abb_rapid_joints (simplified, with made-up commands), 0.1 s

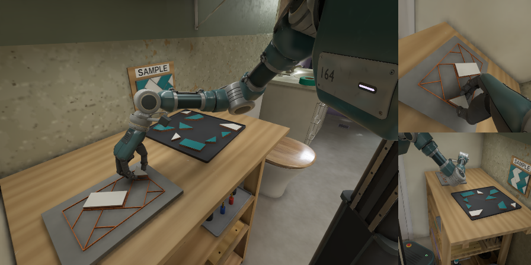R joints 19 38 -25 98 55 -71 -25, 503 -175 39, -9 -8 -99, 65 75 -12, 22, tips 15 28 124, 24 65 125, 6 65 125, -10 42 56, -22 42 51. Torso joints 812. Base. Camera 294 263 424, 3 -87 -49, -100 -2 -1
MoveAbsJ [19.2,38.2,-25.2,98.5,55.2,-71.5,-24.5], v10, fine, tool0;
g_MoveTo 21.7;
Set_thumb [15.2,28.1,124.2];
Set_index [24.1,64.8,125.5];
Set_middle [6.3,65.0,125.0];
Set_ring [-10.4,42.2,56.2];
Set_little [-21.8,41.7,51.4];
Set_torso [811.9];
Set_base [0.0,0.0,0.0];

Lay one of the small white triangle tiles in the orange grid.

MoveAbsJ [19.0,38.0,-25.4,97.9,55.0,-70.9,-25.0], v30, fine, tool0;
g_MoveTo 6.8;
Set_thumb [15.9,38.6,121.7];
Set_index [23.0,59.1,124.0];
Set_middle [6.2,59.5,123.2];
Set_ring [-10.6,42.5,55.8];
Set_little [-21.3,41.2,51.8];
Set_base [-0.1,0.0,0.0];
